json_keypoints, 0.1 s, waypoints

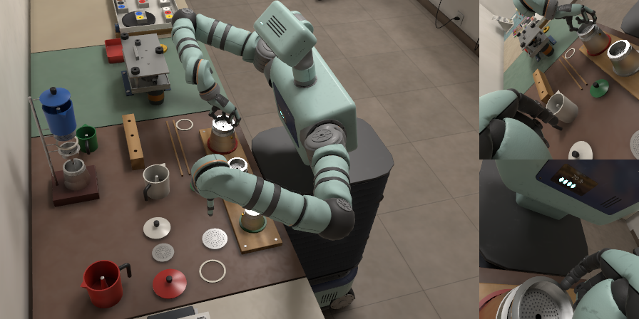R 307 -83 117, 4 -12 -99, -76 64 -10, 36, tips 13 6 96, 12 73 98, 5 37 53. L 472 327 256, 0 0 -100, -8 100 0, 52, tips 13 5 104, 12 -84 105, 5 -37 62. Base. Camera 655 1101 1177, -23 -67 -70, -96 28 4
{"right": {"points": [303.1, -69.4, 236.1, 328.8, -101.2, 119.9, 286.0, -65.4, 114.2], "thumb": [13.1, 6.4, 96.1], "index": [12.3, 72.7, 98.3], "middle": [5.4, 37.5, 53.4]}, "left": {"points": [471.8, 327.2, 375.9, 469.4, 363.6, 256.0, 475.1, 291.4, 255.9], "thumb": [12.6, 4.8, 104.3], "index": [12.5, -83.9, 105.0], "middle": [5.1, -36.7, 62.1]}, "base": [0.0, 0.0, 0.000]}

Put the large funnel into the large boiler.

{"right": {"points": [315.4, -79.7, 226.9, 326.2, -99.5, 107.2, 294.8, -73.0, 107.1], "thumb": [12.8, 17.4, 94.7], "index": [13.4, 60.8, 96.6], "middle": [5.4, 36.5, 54.6]}, "left": {"points": [472.2, 327.2, 376.6, 469.9, 363.5, 256.7, 475.4, 291.5, 256.6], "thumb": [12.5, 5.2, 104.0], "index": [12.6, -83.7, 105.1], "middle": [5.0, -36.7, 62.0]}, "base": [-0.3, -0.1, 0.000]}
